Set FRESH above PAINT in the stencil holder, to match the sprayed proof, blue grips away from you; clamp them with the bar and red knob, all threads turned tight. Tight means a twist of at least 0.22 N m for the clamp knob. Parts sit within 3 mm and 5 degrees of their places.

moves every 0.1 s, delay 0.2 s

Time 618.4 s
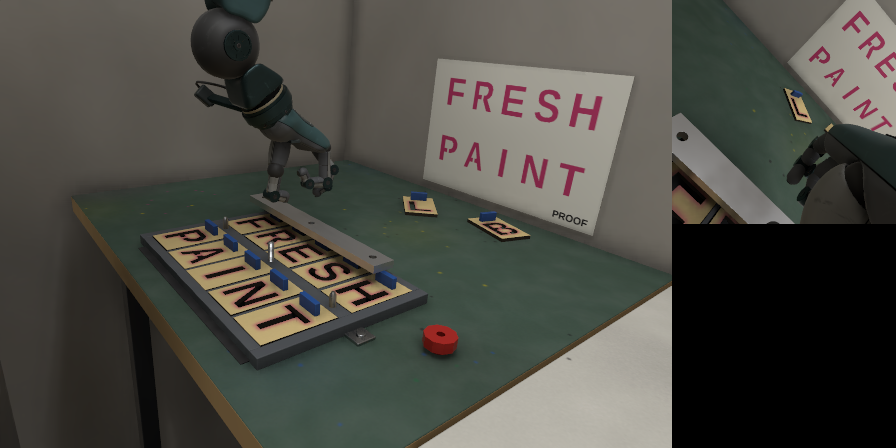C521 R491555415503600496581500559025t516519607i516575608m506543575e481415405

Rt499473512i505524509m500552543
Rt500479504i505512503m501554525
Rt499490499i505505500m502536506
Rt498496499i503502500m501516500
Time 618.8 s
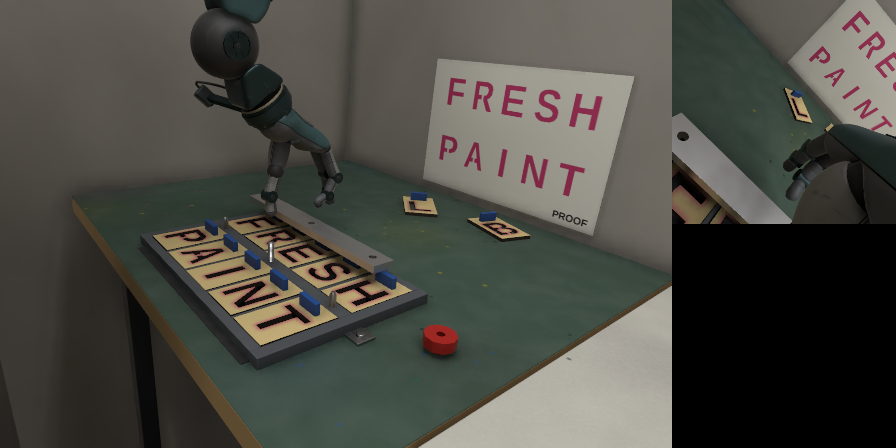C521 R491555415503600496581500559082t517495624i520602625m505581624e481415405

hold
hold
hold
R500502500t500505502i500493501m500494500
R500505500t500512502i500486501m500488500
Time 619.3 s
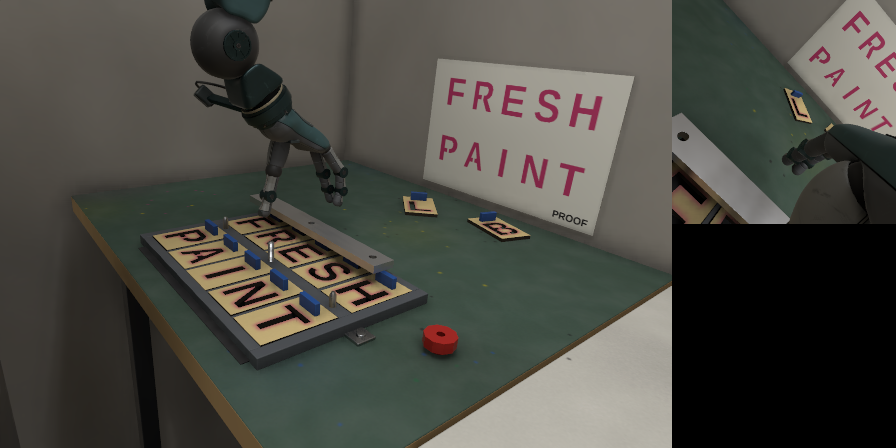C521 R491555415503600496581500559096t515488623i524605624m506606626e481415405

R500509499t500512501i500487500
R500512499t500511500i500489500m500489500
R500511500i500489500m500489500
R500508500i500488500m500488499
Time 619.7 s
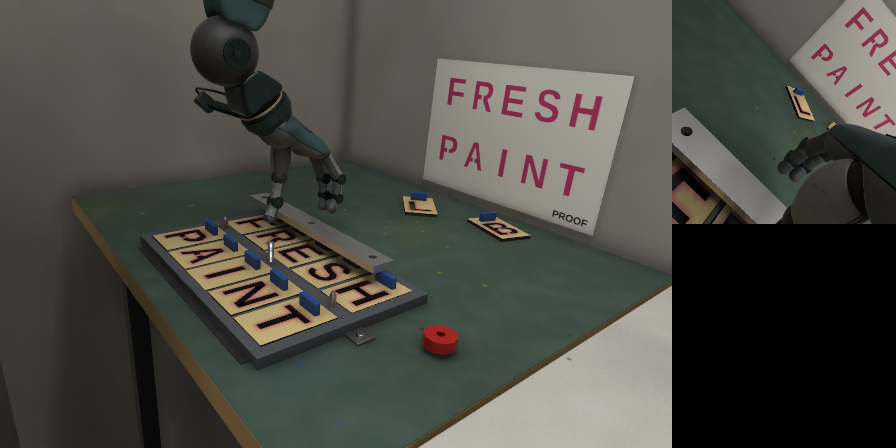C521 R491558415503600495581500559079t515498625i523591625m506595626e482417406

Rt500503499i500491500m500488500
Rt500509500m500495500
Rt500510500m500495500
Rt500509500i500497500m500495500
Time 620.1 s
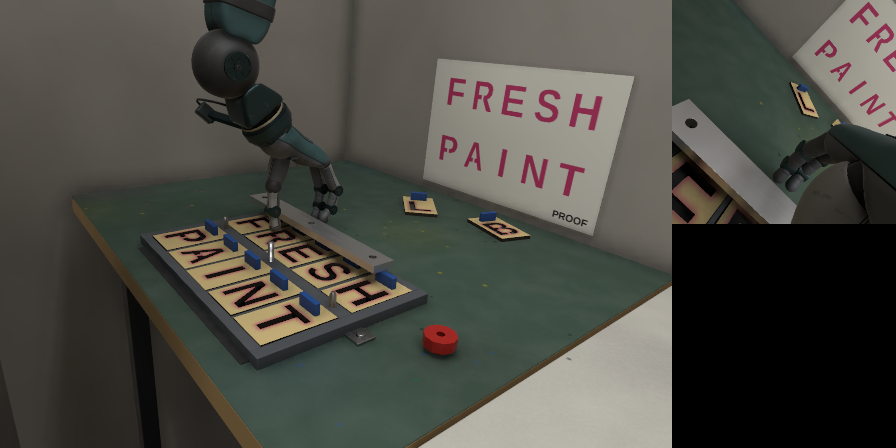C521 R492560415503600496581500559058t515505625i523578625m506580625e482421406

Rt500498500i500499500m500499500
Rt500508499i500493499m500494499
Rt500504500i500499500m500498500
Rt500505500m500499500
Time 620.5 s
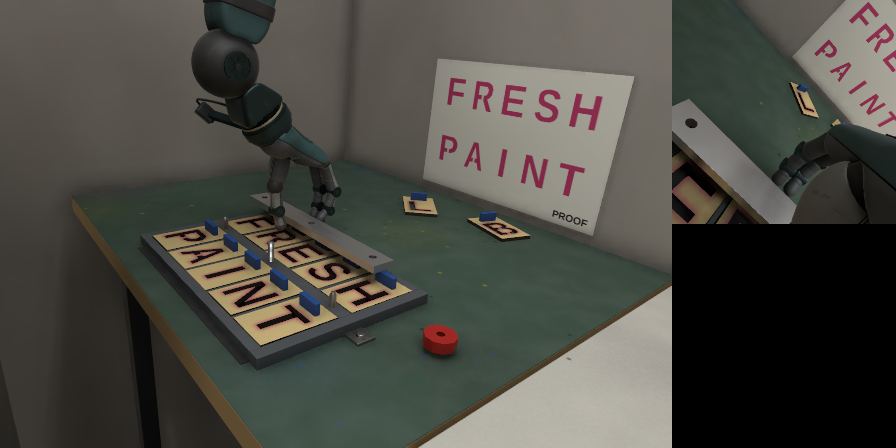C521 R492560415503600496581500559048t515513625i523575625m506576625e482421406

hold
Rt500505500i500495500m500495500
Rt500505500m500495500
Rt500506500i500495500m500495500
Rt500506500i500495500m500495500
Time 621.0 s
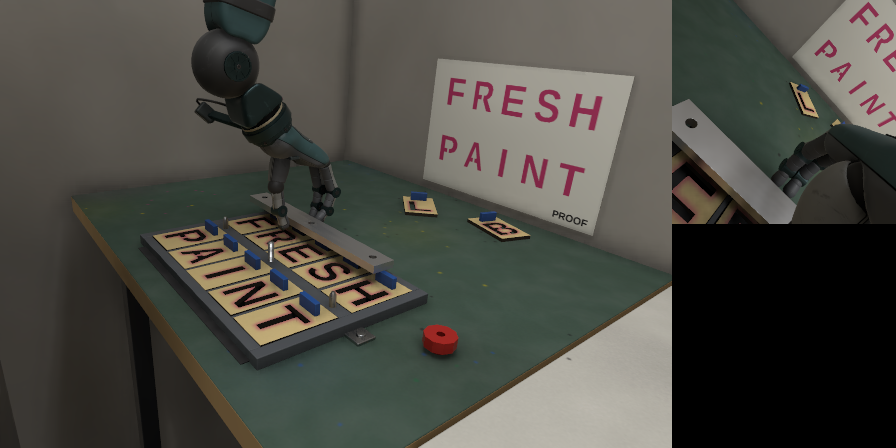C521 R492560415503600496581500559038t515519625i523573626m506573625e482421406

Rt500506500i500495500m500495500
Rt500508498i500496499m500497499
Rt502523493i499490497m500491496
Rt504536485i498483494m499484493
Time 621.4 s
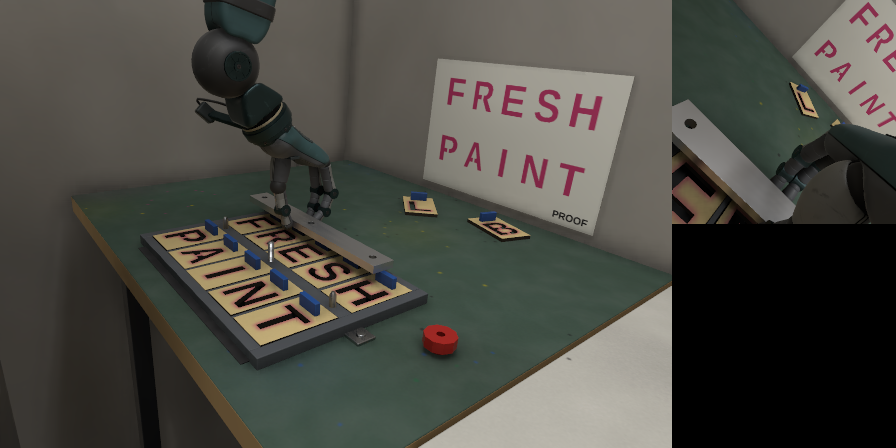C521 R492560415503600496581500559028t515524625i524568626m506568626e482421406

R500499500t504538483i497481493m499482492
R500497500t504539483i497479493m499480492
R500494500m499480491
R500490500
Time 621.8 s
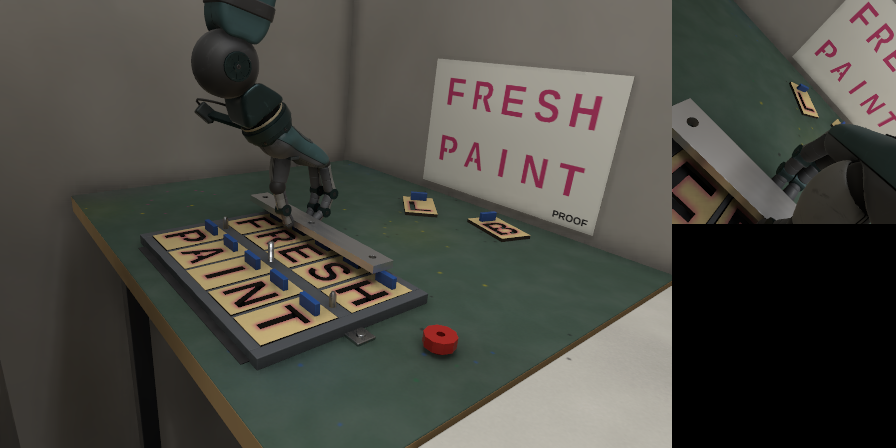C521 R491560415503600495581500559025t515527624i523568625m506568625e482421406

R500487500
R500486500
R500488500
R500491500
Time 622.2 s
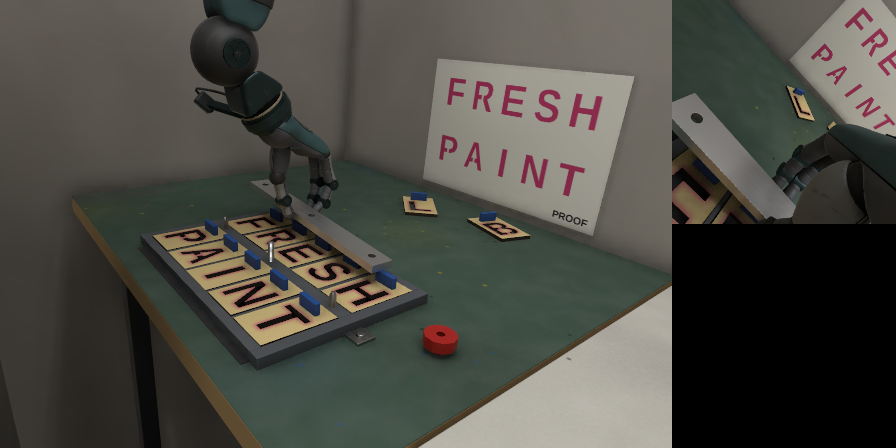C521 R491556415503600496581500559025t515527624i523567625m506567625e482417406

R500495499
hold
hold
hold
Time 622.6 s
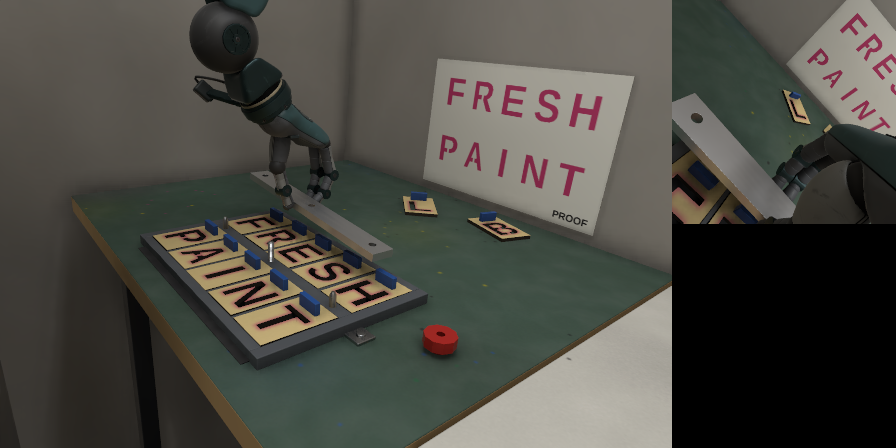C521 R491554415503600496581500559025t515527624i523567625m506567625e481414405

hold
hold
hold
hold
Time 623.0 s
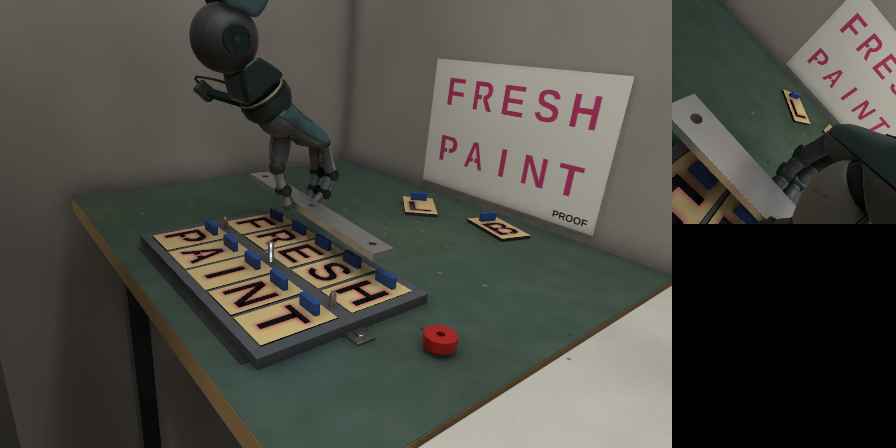C521 R491554415503600496581500559025t515527624i523567625m506567625e481414405

R498500496499500499500
R496500491
R491501485498500499500
R487502479498500498500
R483504475497500498500
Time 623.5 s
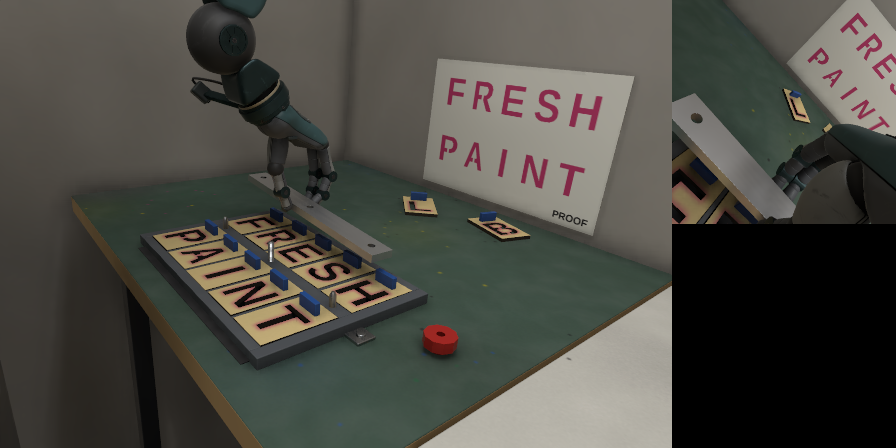C521 R491554414504600495581500559025t515527624i523567625m506567625e482414405

R481504472497500498500
R481504474497500498500
R482503477497500498500
R487502483
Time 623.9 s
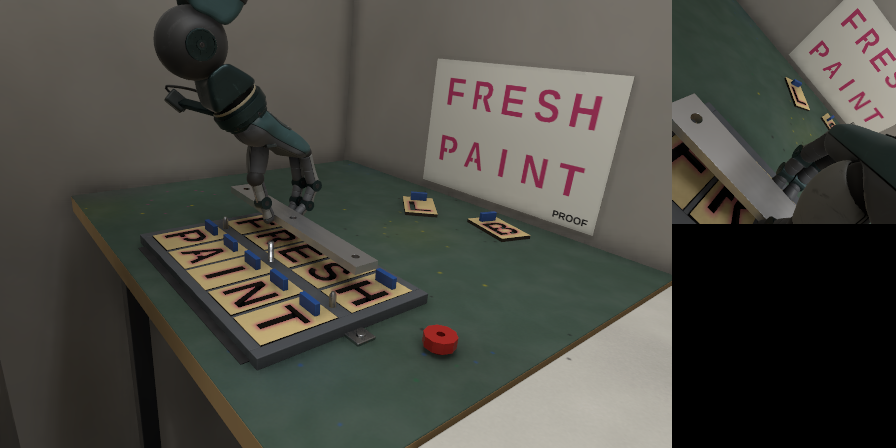C521 R485555404506599492580500559025t515527624i523567625m506567625e484418401

R492501489498500499500
hold
R499500498
hold
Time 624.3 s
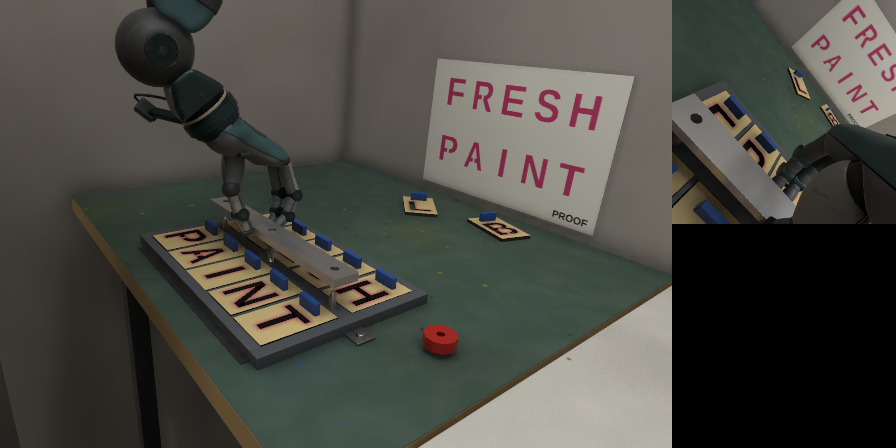C521 R479556397508599489580500560025t515527624i523567625m506567625e486423398

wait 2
R501499499499500500500
R501501499
R501503500
R500504500
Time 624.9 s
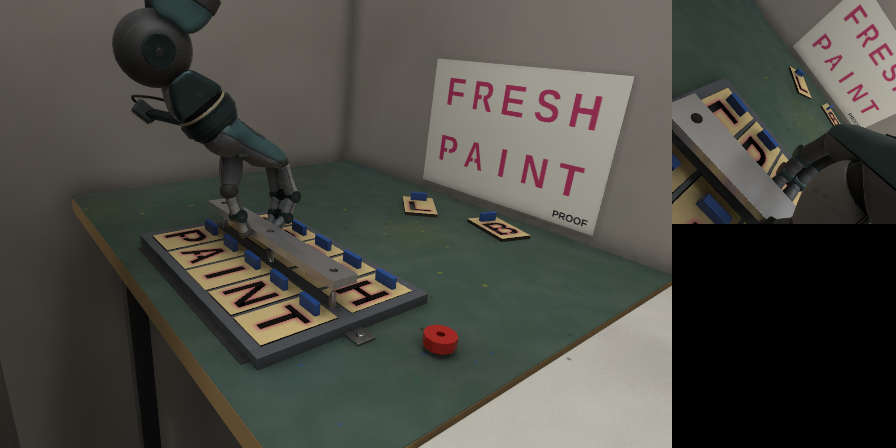C521 R479557396508599489580500560025t515527624i523567625m506567625e486423398

R500505500
R500506499
R500506499
R500506499
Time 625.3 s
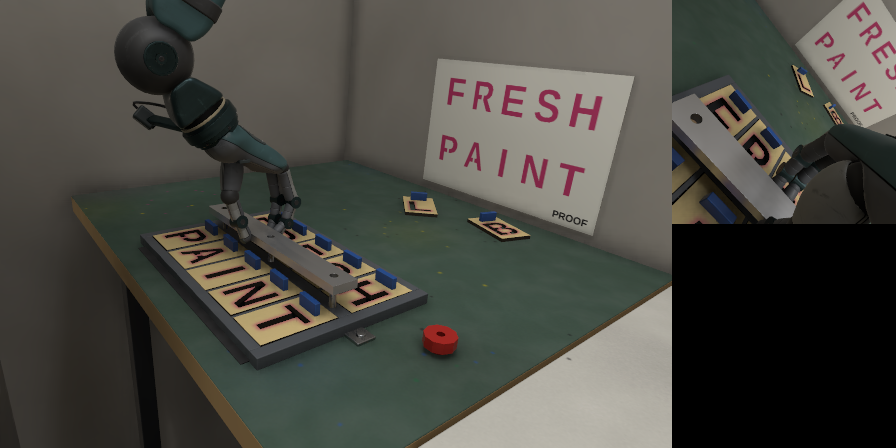C521 R479559396508599489580500560025t515527624i523567625m506567625e486425398

R500506500
R500505500
R500504500
R500503499
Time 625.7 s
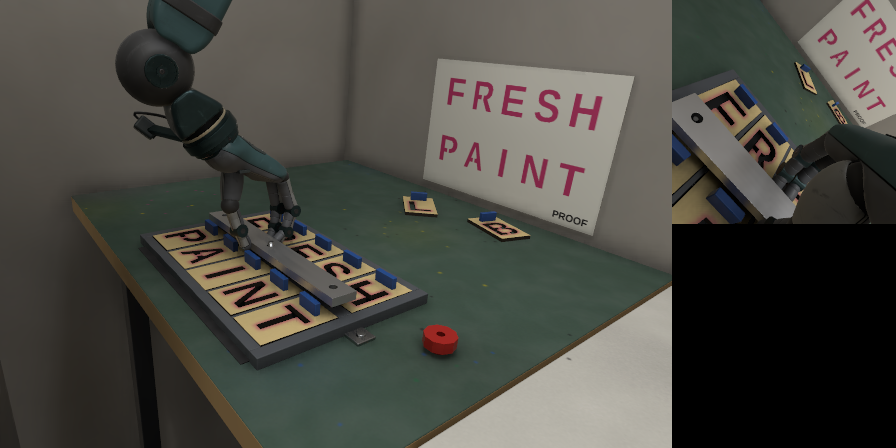C521 R479562396508599489580500560025t515527624i523567625m506567625e486428398

R500503499
hold
hold
R500502500t503530489i499484495m499485494
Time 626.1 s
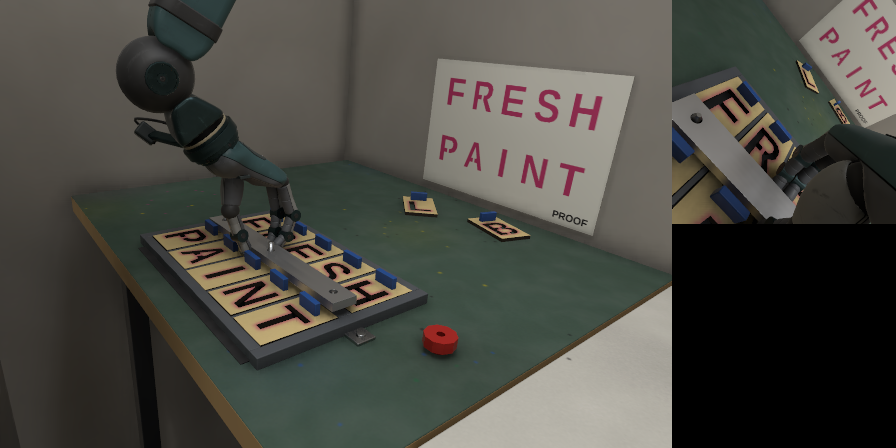C521 R479563396508599489580500560025t515527624i523567625m506567625e486430398

Rt501511498i500494499m500495499
R500501499t500499500i500501500m500501500
Rt500497500i499504500m500503500
Rt500496499i499506500m500505499
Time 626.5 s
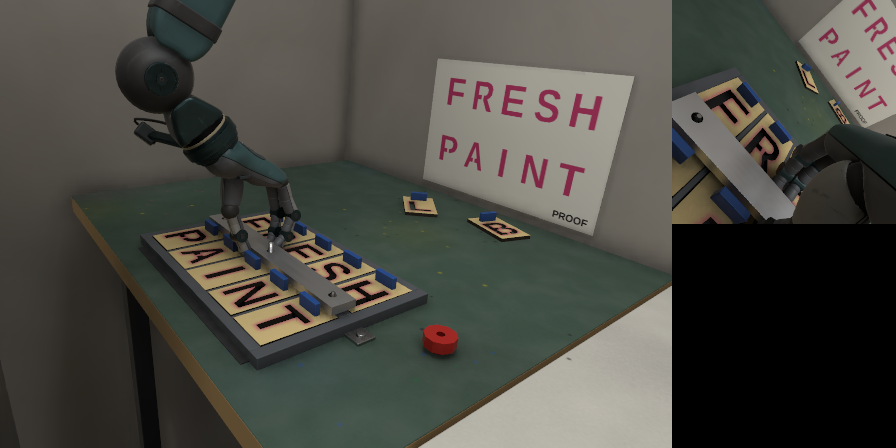C521 R479563397509599489580500560027t516525625i524567625m506568626e486430398

Rt500494499i500508500m500507499
Rt500496500i501508500m500503500
Rt500499500
Ri501505500
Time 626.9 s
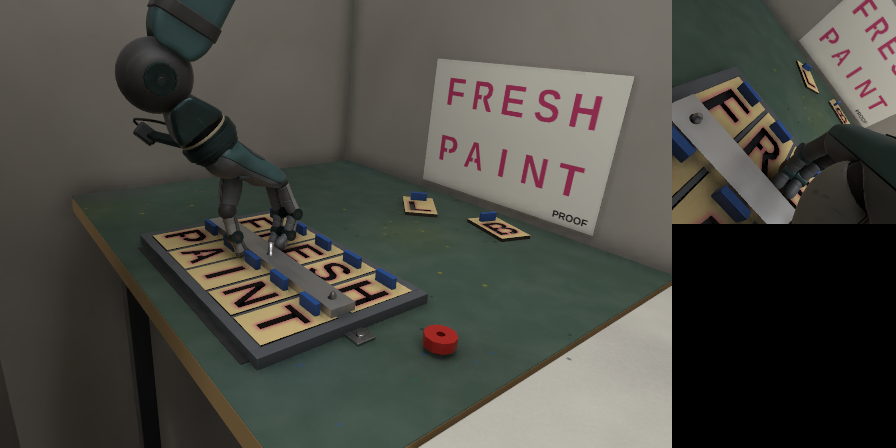C521 R479563396509599489580500560038t515520624i523573625m506574625e486430398

R501497500
R501493500i501502501
R500487500i500497501
R500483499t500496500i500499500m500504500
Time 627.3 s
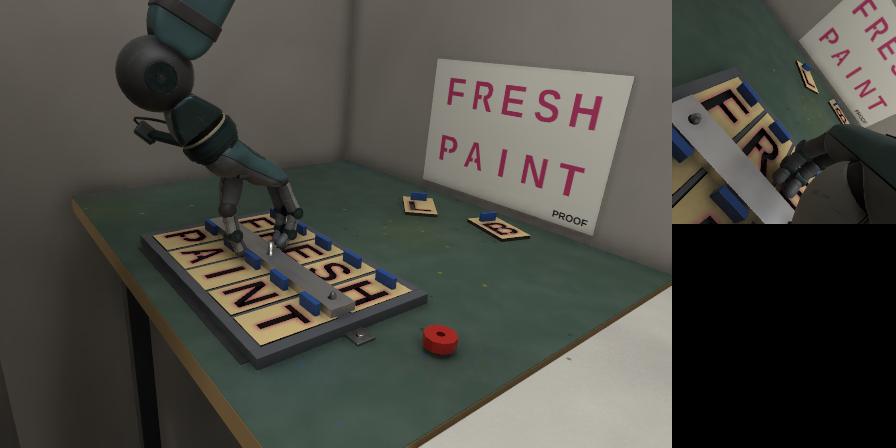C521 R479562396509599489580500560041t515520624i524578625m506574625e486429398

R505486498500501500500
R512491495500503500500
R522491490500506500500t500499500
R531490484499508500500
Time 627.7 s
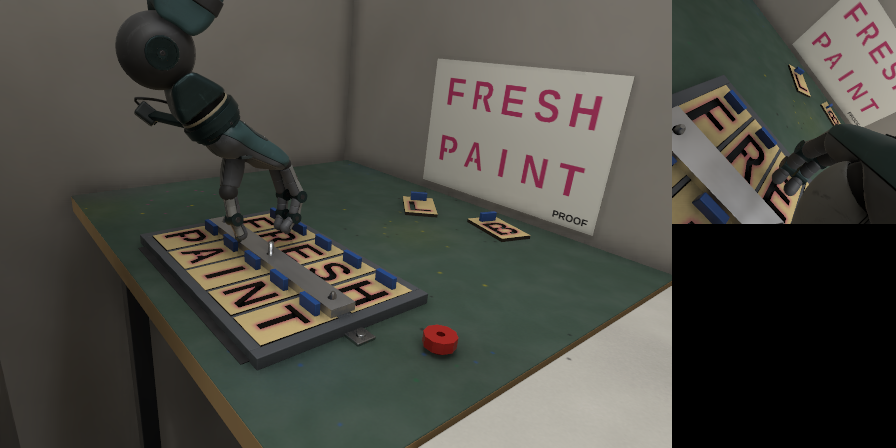C521 R480557396508599488581500559045t515517624i524577625m506577625e487423397

R538494477499510500500
R543500471499511499500
R544503467499511499500
R542504463499511499500
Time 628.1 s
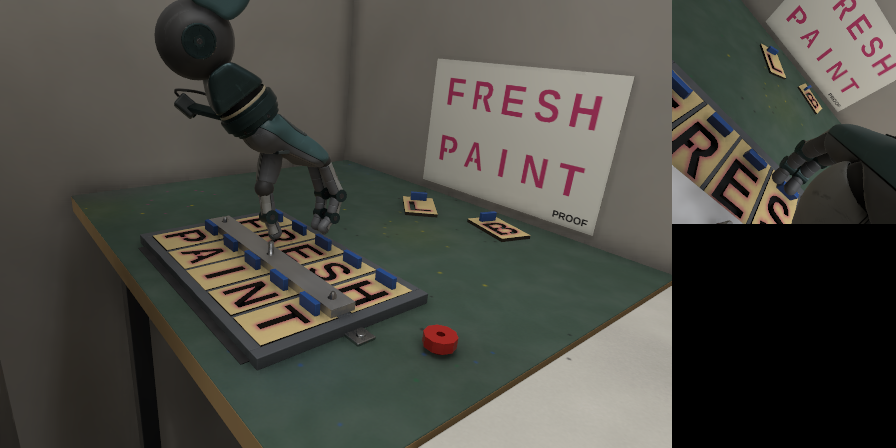C521 R494554389507599487587500549046t515516624i524577625m506578625e490417388

R540504460499511499500
R537505458499511500500
R535505456499510500500
R532505455499510499500
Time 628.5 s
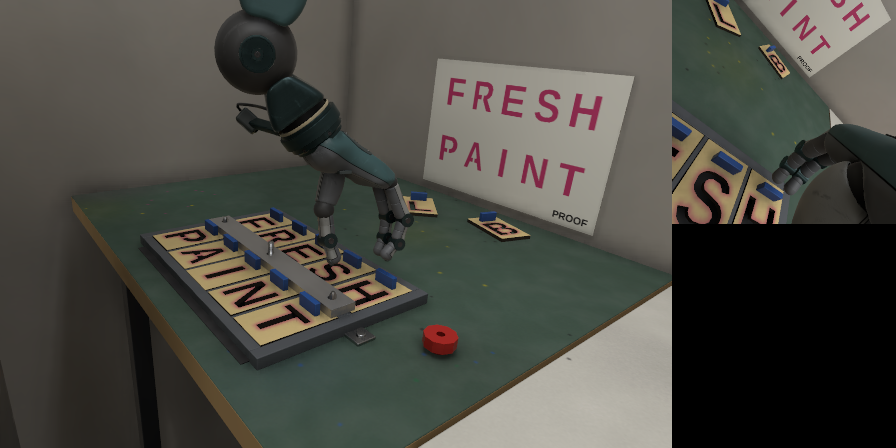C521 R512556375506599484594500534046t515516624i524577625m506578625e493416373

R527505457499509499500
R521504462499508500500
R515503472499505500500
R509502481499503499500
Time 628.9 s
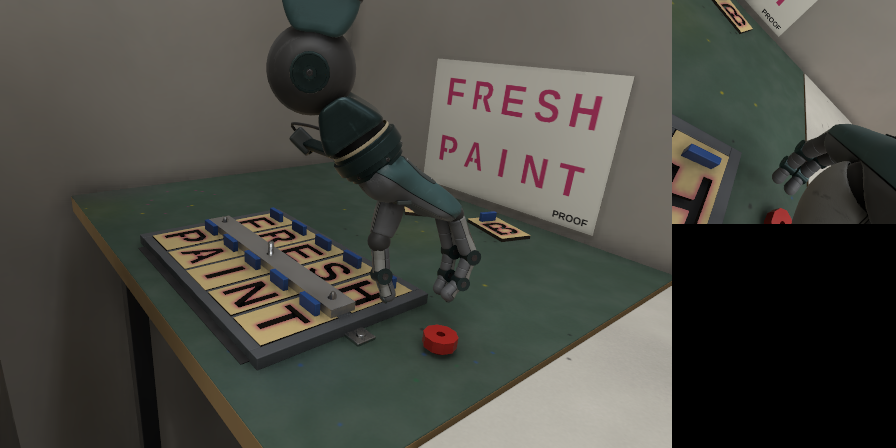C521 R525558358504598482598500521046t515516624i524577625m506578625e495417359

R504501490
R501500496500501500500
hold
hold
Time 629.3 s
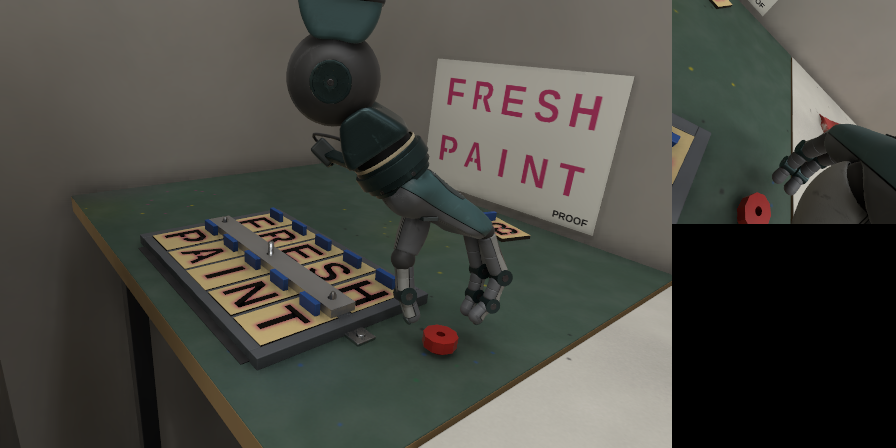C521 R528559352503598481599500517046t515516624i524577625m506578625e494418354

R500503500
R500507500
R500512500
R501515500
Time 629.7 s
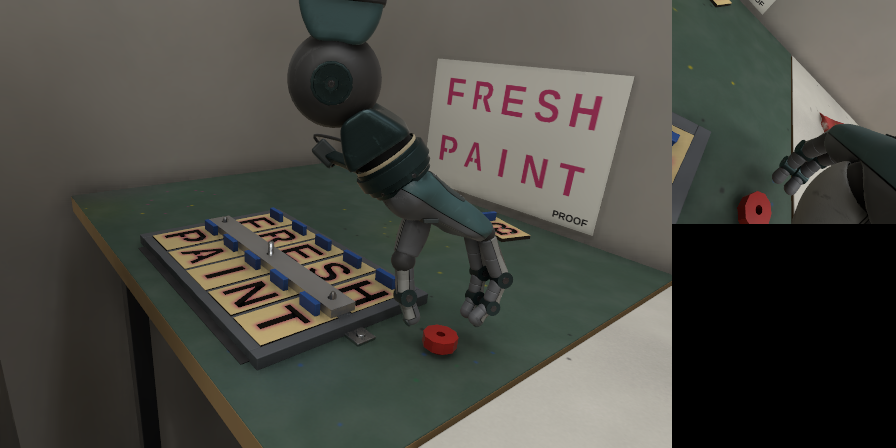C521 R528560352503598481599500516046t515516624i524577625m506578625e494419353

R500514500
R500510500
R500505500
hold
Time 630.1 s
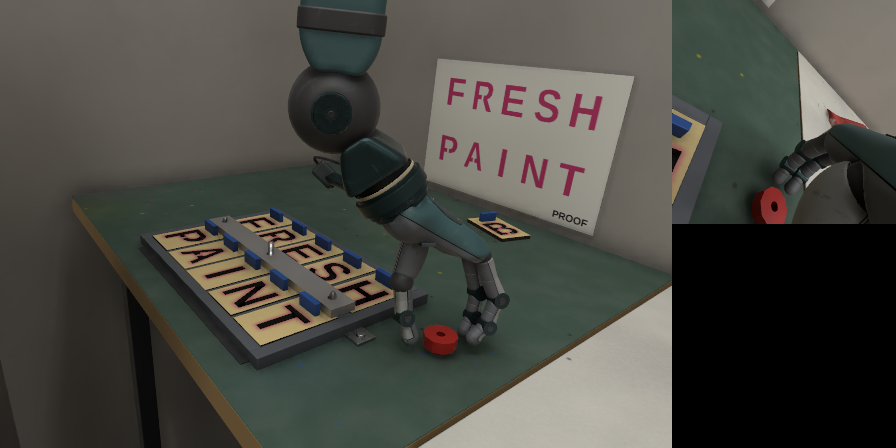C521 R529565352503598481599500516046t515516624i524577625m506578625e495424353

R500500500
Rt500505500i500495500m500495500
hold
Rt500505500i500495500m500495500
Rt500504500i500495500m500495500
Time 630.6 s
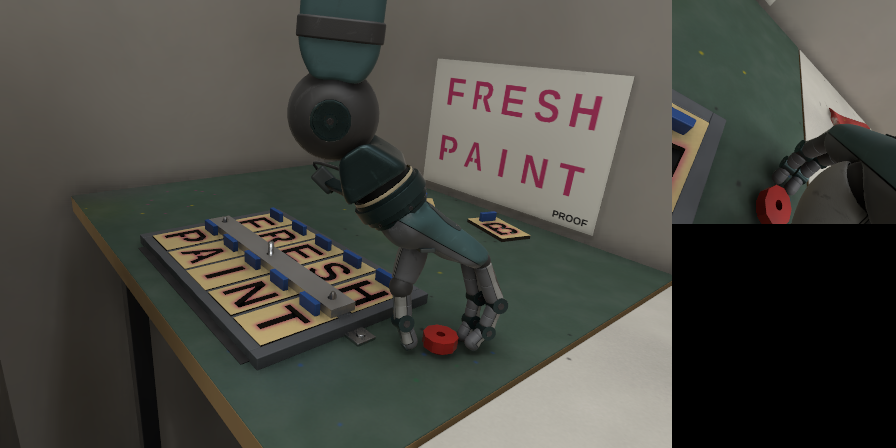C521 R529566352503598481599500516044t515517624i524576625m506576625e495426353

Rt500504500i500495500m500495500
Rt500504500i500495500m500495500
Rt500504500i500495500m500495500
Rt500501500i499500500m500499500
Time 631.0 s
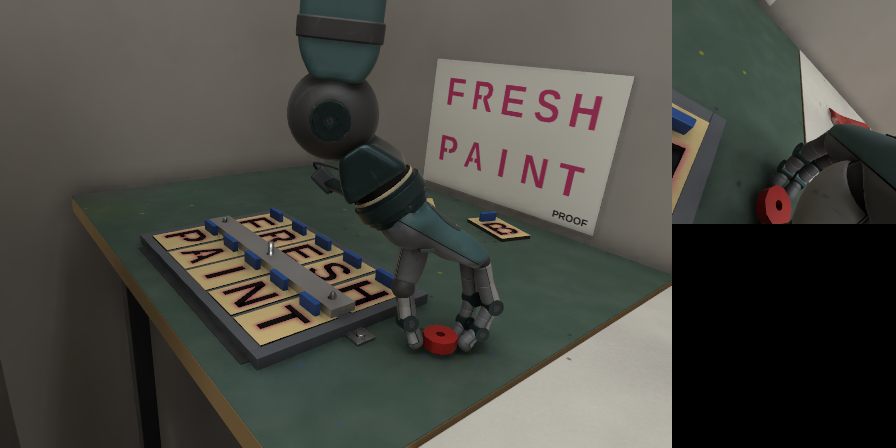C521 R529566352503598481599500516031t515523624i524569625m506569625e495426353

Rt500506499i499498500m500498499
Rt501511498i499496499m500496498
R500499500t501514496i499494498m500494497
R500496500t501512497
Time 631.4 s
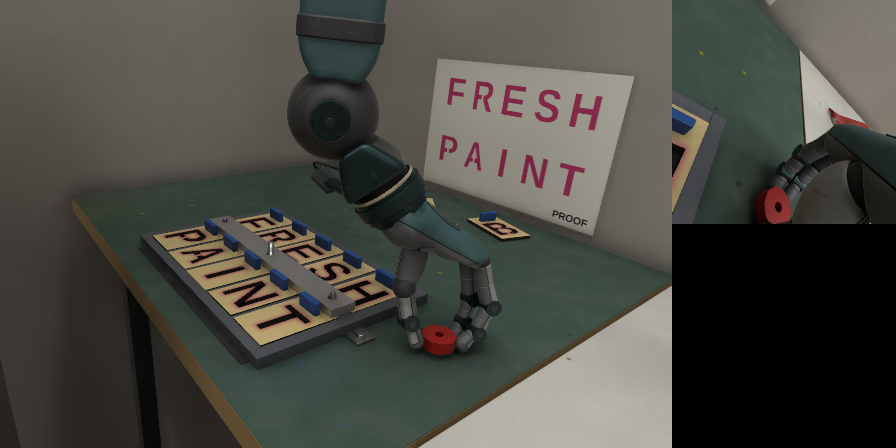C521 R529566352503598481599500516029t515523625i524568626m506568626e495425353

R500492500t501514497i499493498m500493498
R500486500
R500482500t500513497
R500487500
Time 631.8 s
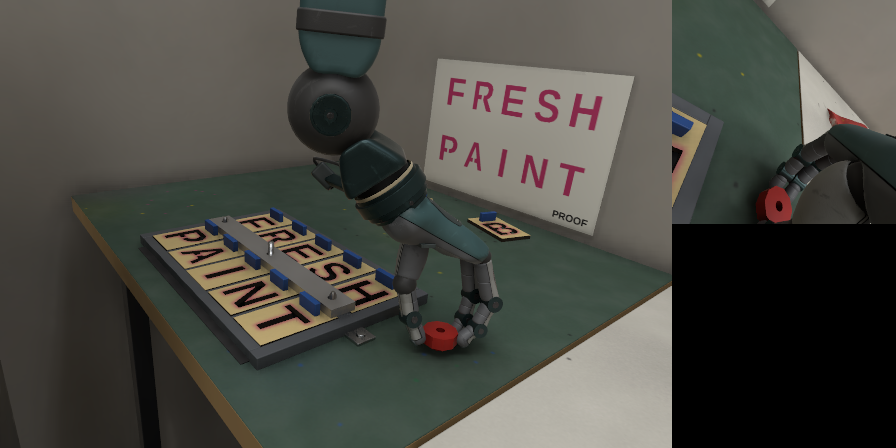C521 R529564352503598481599500516027t516525624i523567625m506567625e495424353

hold
R500499500
hold
R499500501
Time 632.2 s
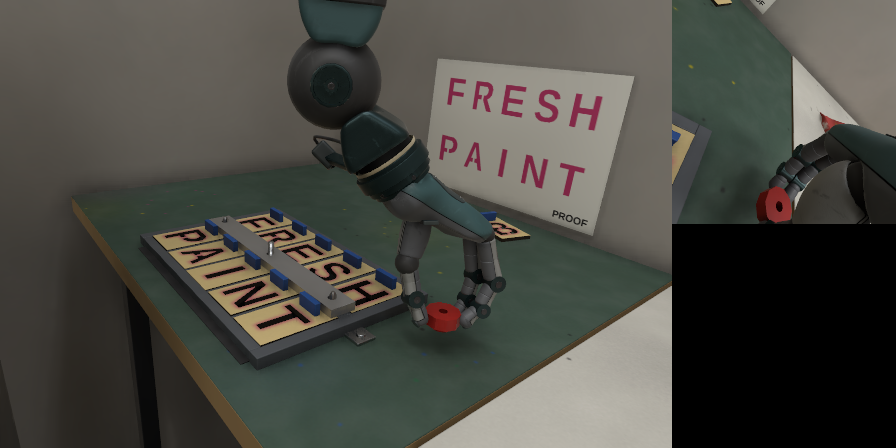C521 R528560352503598481599500516027t515525624i523567625m507567625e494419353

R496500506500499500500
R492499513500497500500
R485497524500494500500
R478496533500492500500
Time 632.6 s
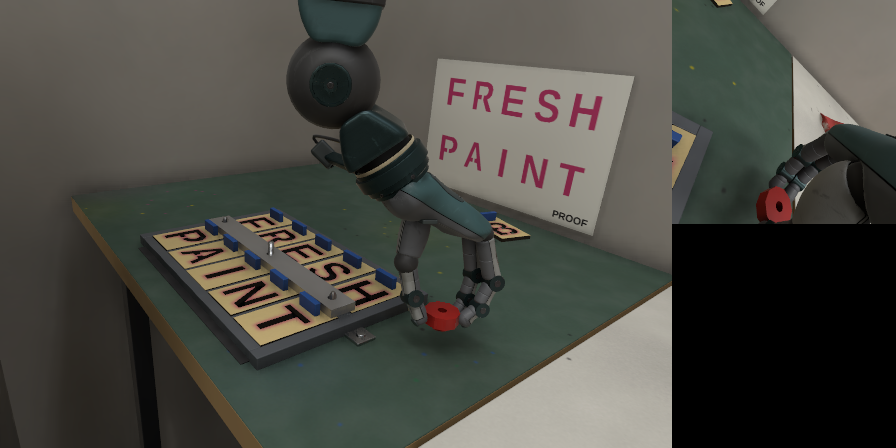C521 R528559352503598482599500517027t515525624i523567625m507567625e494419354

R471495540500490500500
R465494544500489500500
R461494544500488500500
R458494542500487500500
